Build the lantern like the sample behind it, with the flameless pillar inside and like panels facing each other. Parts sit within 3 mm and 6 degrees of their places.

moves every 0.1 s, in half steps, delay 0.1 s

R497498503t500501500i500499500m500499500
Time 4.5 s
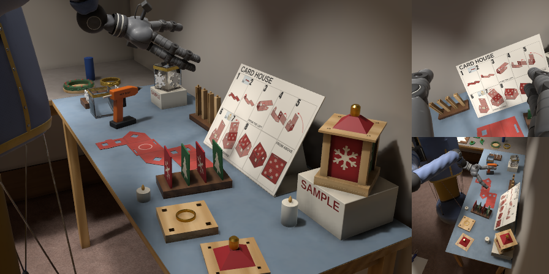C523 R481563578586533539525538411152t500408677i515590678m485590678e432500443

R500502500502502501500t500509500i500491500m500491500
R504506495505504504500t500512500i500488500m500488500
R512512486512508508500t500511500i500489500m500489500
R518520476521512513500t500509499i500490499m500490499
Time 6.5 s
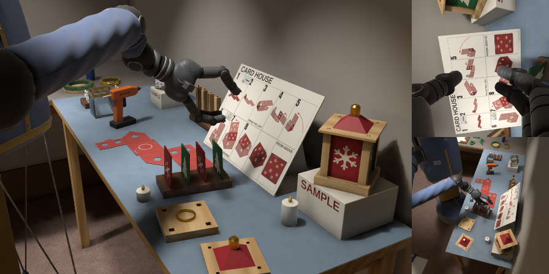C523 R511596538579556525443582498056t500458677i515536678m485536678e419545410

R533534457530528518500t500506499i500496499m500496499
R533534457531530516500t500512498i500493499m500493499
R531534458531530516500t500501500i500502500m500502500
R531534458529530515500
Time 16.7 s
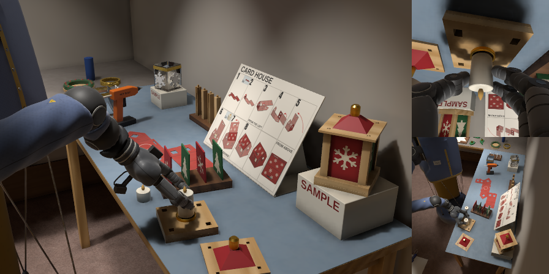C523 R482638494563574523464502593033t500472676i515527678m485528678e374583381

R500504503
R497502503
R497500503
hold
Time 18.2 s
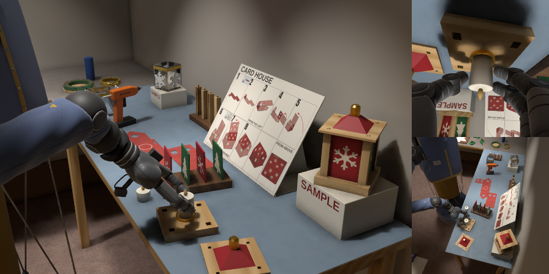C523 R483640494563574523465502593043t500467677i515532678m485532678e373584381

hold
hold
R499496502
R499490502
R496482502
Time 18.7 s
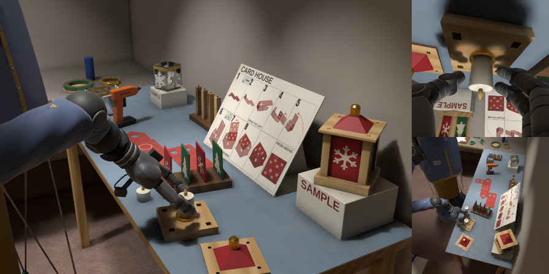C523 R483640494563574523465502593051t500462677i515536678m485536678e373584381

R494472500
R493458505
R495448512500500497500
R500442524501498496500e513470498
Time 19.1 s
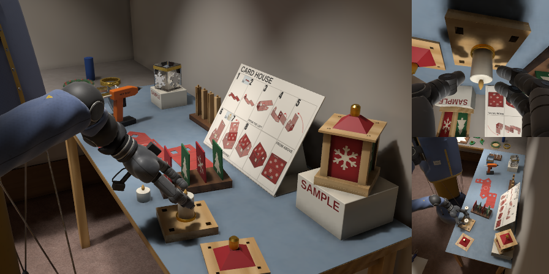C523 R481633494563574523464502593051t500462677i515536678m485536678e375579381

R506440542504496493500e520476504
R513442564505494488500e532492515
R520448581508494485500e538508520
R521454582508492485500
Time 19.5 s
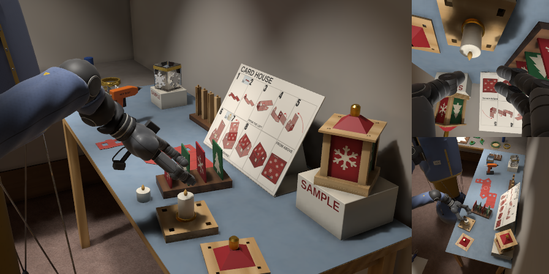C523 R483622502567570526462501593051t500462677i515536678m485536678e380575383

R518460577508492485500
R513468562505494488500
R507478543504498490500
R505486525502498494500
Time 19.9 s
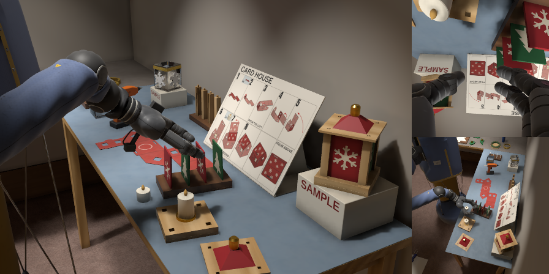C523 R487614518571562533458501591051t500462677i515536678m485536678e389577388

R501494511
hold
hold
B499501500
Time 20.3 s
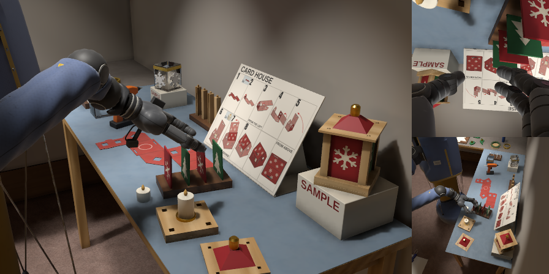C523 R488612521573560534457501590051t500462677i515536678m485536678e391579389

B494505500
B485512500
B474521500
B465529500
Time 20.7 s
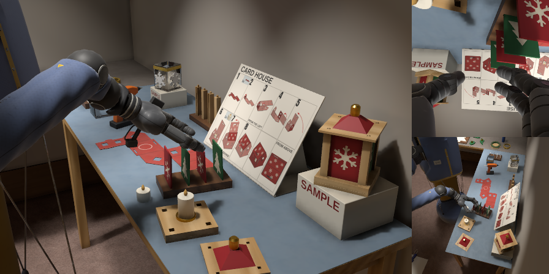C523 R485613525572560534457500590051t500462677i515536678m485536678e387578397

B458535500
B454538501
B453539501
B455537500
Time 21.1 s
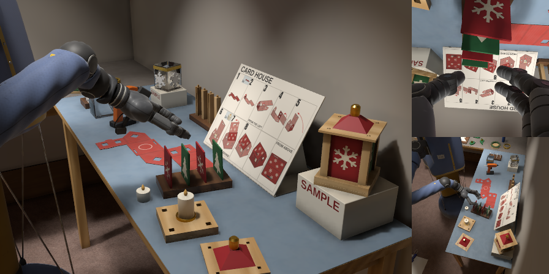C523 R476612544573560534457501590051t500462677i515536678m485536678e380578413

B459533500
B466528501
B475521500
B486511500
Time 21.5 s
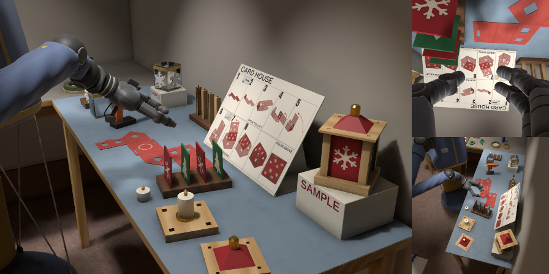C523 R465612566573560534457501590051t500462677i515536678m485536678e368579435

hold
hold
hold
hold
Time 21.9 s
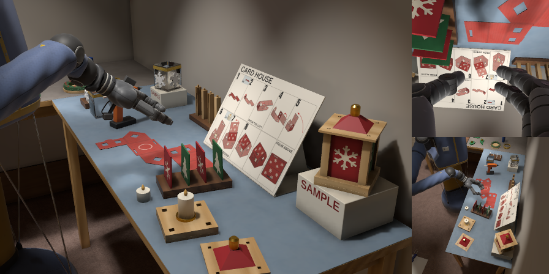C523 R464613567573560534457500590051t500462677i515536678m485536678e367579437

hold
hold
hold
hold
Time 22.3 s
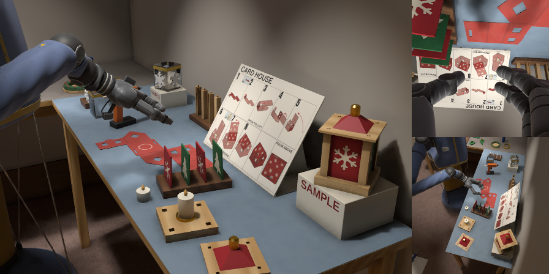C523 R464612568573560534457501590051t500462677i515536678m485536678e367579437

R501498517t500509500i500492500m500491500
R504500535t500512500i500488500m500488500
R511502563500498497500t500512500m500488500
R516502585501498496500t500502500i500499500m500498500
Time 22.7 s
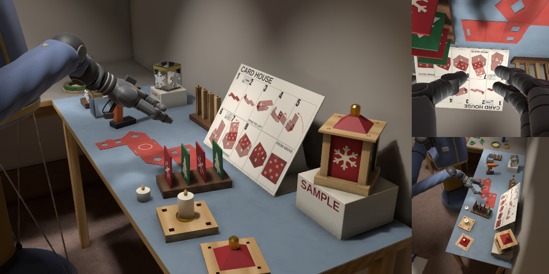C523 R465613573573559534457501590035t500471677i515528678m485528678e374580441

R518504607501498496500t500506498i500497499m500496499
R522506620502498494500t500502500i500499500m500499500e585520582
R523506629502498494500t500506498i500496499m500495499
R523504626502498494500t500507498i500494499m500494499
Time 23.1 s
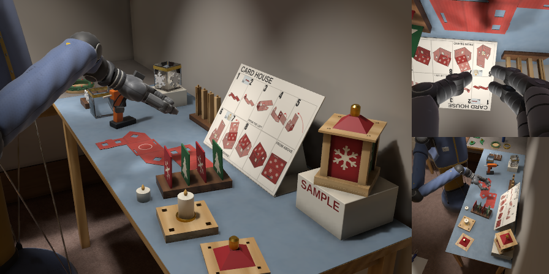C523 R469614592574557536455501589027t500476676i515526677m485525678e388583454

R521504628502498494500t500500501i500501500m500499500
R523506626502498494500t500502500i500499500m500499500e563530598
R523506626502498494500t500496502i500500501m500502501e556528597
R523506626504498493500i500499501e547532595
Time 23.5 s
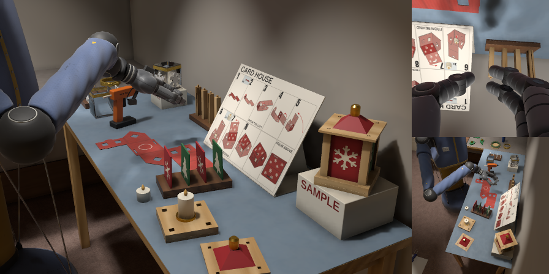C523 R474615619575554539454501589021t500479676i515523677m485521677e405588476

R521508628504498493500e543532594
R523508626504498493500e539524592
R523506626504498493500e536514593
R522506623504498493500e534502588
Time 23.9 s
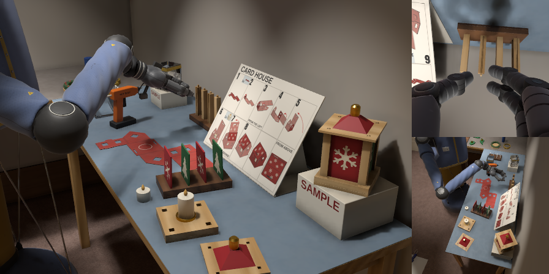C523 R480617646577549541453501588023t500477677i515523678m485522678e415593499

R519506612504498493500
R516504594504498495500
R513502567503498497500
R508500542
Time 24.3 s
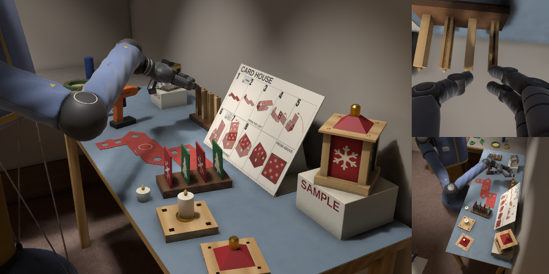C523 R484619670578546542452501588023t500476677i515522678m485522678e422593518

R503498518501498498500
hold
hold
hold
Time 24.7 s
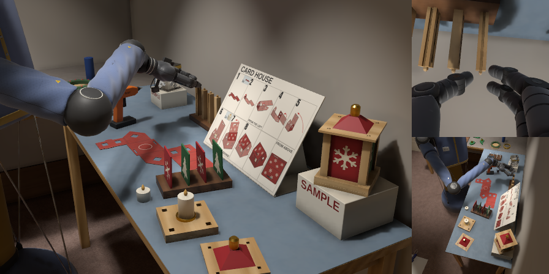C523 R485619676578545543452500587023t500476677i515522678m485522678e423592522

R499498502
hold
R500502503
R503506503500502500500
R505514504500504503500
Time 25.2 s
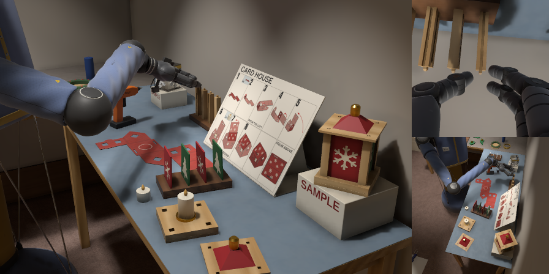C523 R486620676578545543451500587023t500476677i515522678m485522678e423592522

R508522507500504503500e501504508
R509526508
R509524505
R505522504
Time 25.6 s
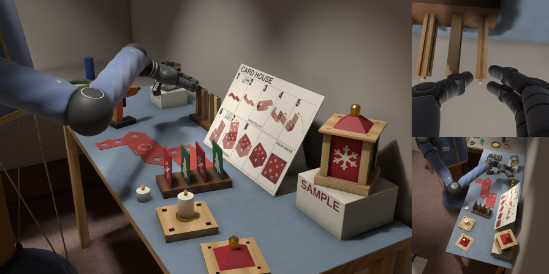C523 R487624677579546542453500589023t500476677i515522678m485522678e423593524

R502514504
R502508504
hold
hold
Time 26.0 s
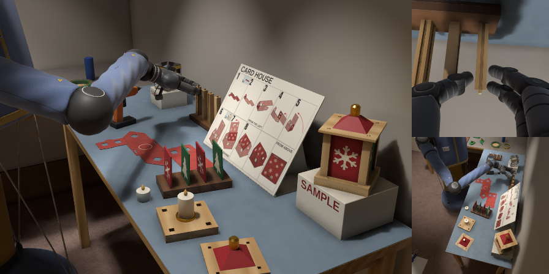C523 R488628677579546542453500588023t500476677i515522678m485522678e424592524

hold
hold
hold
R497498500
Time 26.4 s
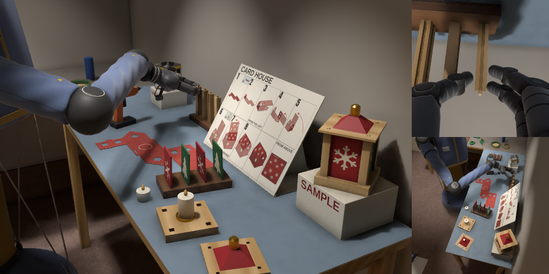C523 R488628677579546542453500588023t500476677i515522678m485522678e424592524

hold
hold
hold
Rt500505500i500495500m500495500
hold
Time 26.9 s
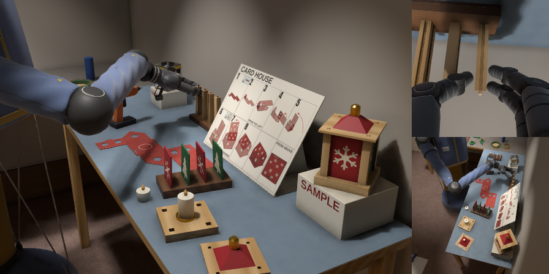C523 R488628677579546542453500588023t500476677i515522678m485522678e424592524

Rt500506500i500495500m500495500
Rt500506500i500495500m500495500
Rt500503499i500498499m500498499
Rt500506497i500495498m500495498
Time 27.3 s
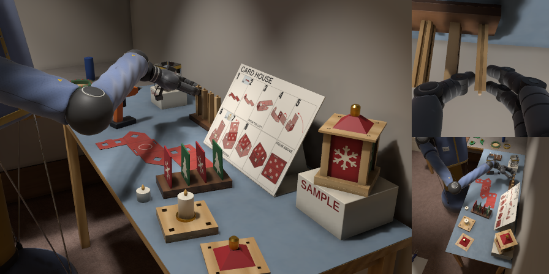C523 R488628677579546542453500588014t500481678i515518679m485518679e424592524

Rt500510495i500492496m500492496
Rt500511495
R497496500i500492497m500491497
R497492500
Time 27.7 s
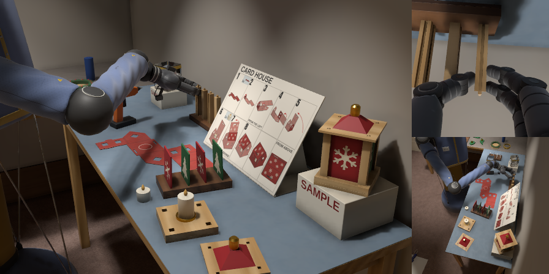C523 R488628677579546542453500588013t500482676i515518678m485518678e424592524

R496480499
R492466493
R483448486500502500500
R471428475e491522495
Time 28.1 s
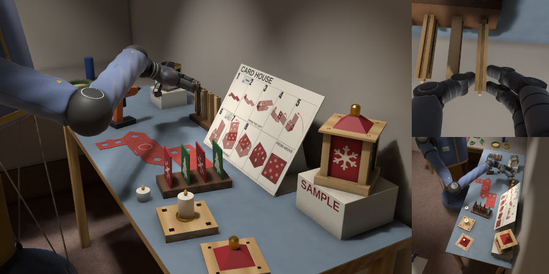C523 R487623676579546542453499589013t500482676i515518678m485518678e423593523

R462416464e487532497
R454408452499502502500e490530505
R453416438499504502500e505484494
R462432425e507458474
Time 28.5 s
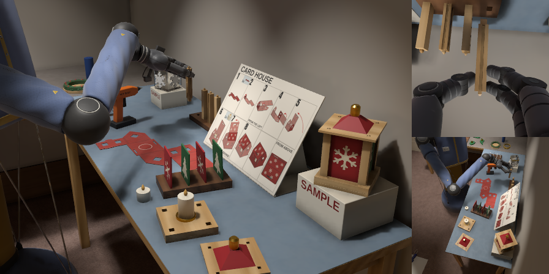C523 R479605667579546542454499589013t500482676i515518678m485518678e421599523

R474452408499506502500e499466449
R483474395499506502500
R491488383499506502500
R493496377499506502500
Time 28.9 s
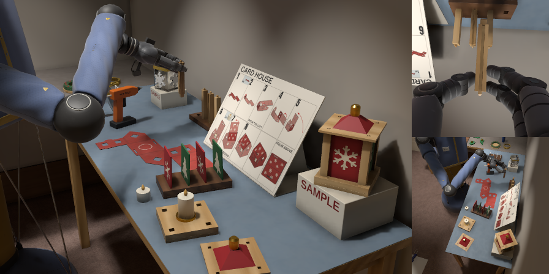C523 R474597646580546539456499590013t500482676i515518678m485518678e420593512

R495496376
R493498377499504502500
R495498378500506500500
R495500378500506500500
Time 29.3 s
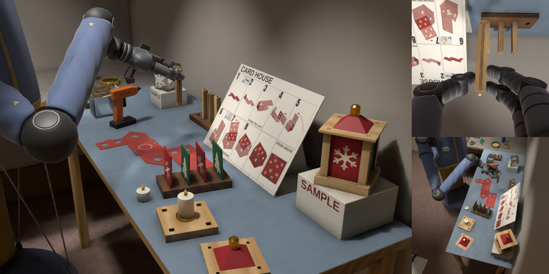C523 R473597616581546536460499592013t500482676i515518678m485518678e406595483

R496500380500504500500
R496498380500504500500
R499498380500504500500
R502498382500504500500
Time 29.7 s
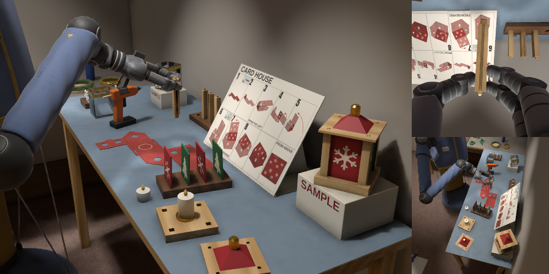C523 R472597593582546534462498593013t500482676i515518678m485518678e392598466

R505498379500504500500
R505498379500504500500
R505498379500504500500
R505498379500504500500e389502429
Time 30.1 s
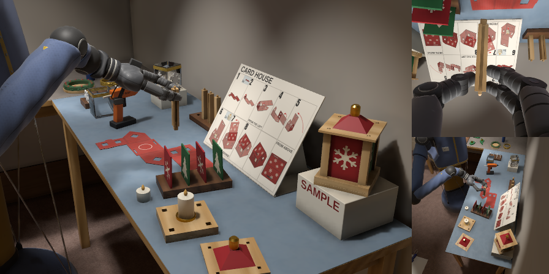C523 R473597566583547532465498594013t500482676i515518678m485518678e371601447

R506498381500504500500e389498435
R508498379500506500500e391496439
R508502382
R509506386500504497500
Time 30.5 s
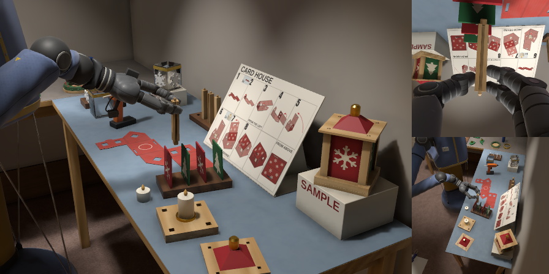C523 R475597537583547529468498595013t500482676i515518678m485518678e344599431

R519522397500504497500e417530483
R530540412500504500500e437540496
R540560426
R547574440
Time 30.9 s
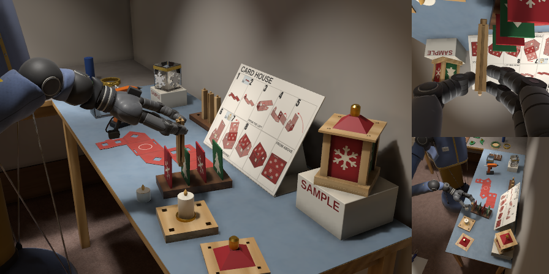C523 R480603518584547527470498595013t500482676i515518678m485518678e333604429

R544578456498504499500
R535570469
R523550483
R511530494
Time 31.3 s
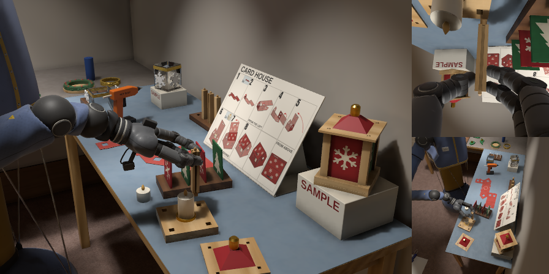C523 R489620508584547526471499596013t500482676i515518678m485518678e328611431

R503514500
hold
hold
hold
hold
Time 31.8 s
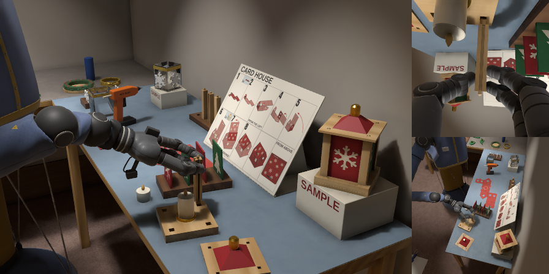C523 R490623507585547526472499596013t500482676i515518678m485518678e327614432

hold
R502496504
hold
R499496504
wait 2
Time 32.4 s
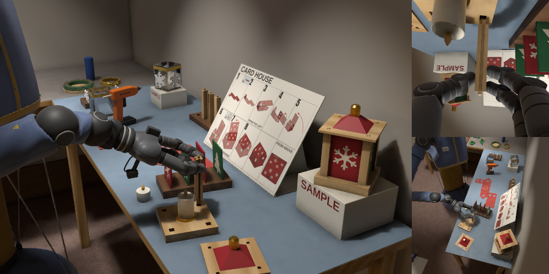C523 R490623508585547526472499596013t500482676i515518678m485518678e327614432

hold
R499500502500500497500
R497504500498500496500
R496506502
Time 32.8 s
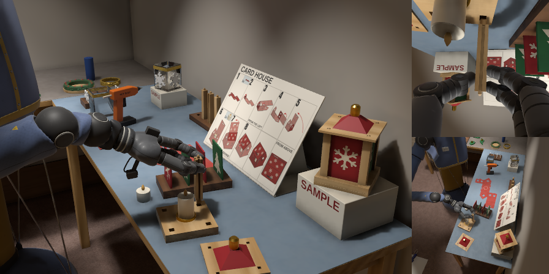C523 R490623508585546525472500596013t500482676i515518678m485518678e326615432

R497508503
R500508503
R500506503
R497496503
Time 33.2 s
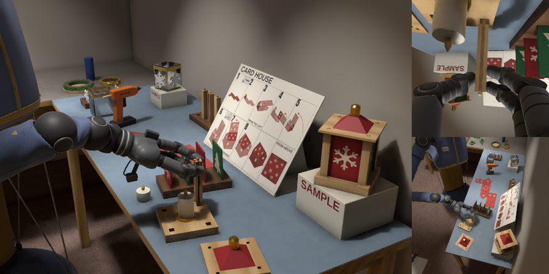C523 R490624508586545525472500596013t500482676i515518678m485518678e325616433

hold
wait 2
R500498503
hold
R500496503
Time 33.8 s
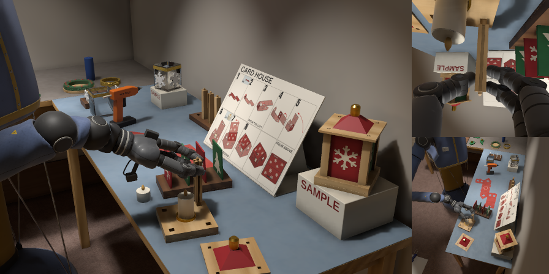C523 R490624508585545525472500596013t500482676i515518678m485518678e325615433

hold
R500494503500500497500
hold
R500494503
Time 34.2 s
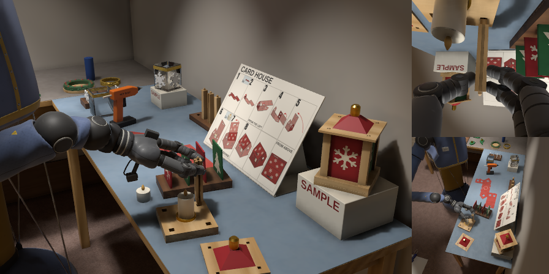C523 R490624508586545525472500596013t500482676i515518678m485518678e325616433

hold
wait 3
R497496503
R497496503500500503500
hold
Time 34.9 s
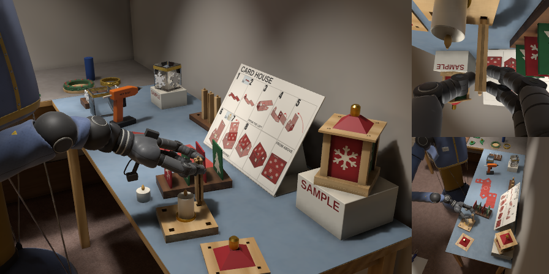C523 R490624508586544525472500596013t500482676i515518678m485518678e325616433

hold
R499498502
hold
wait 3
R500502503
